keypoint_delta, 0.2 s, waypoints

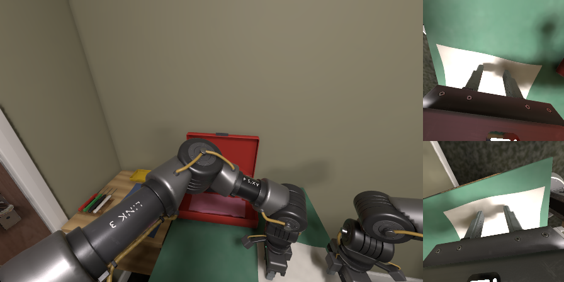R 370 588 231, 1 100 0, -20 0 -98, 44. L 182 588 273, 0 100 0, 20 0 98, 44. Base. Camera 610, 0 45 89, 100 0 0

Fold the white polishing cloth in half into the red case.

R502507502497501500500500500 L500506496500500502501501502 B500500500
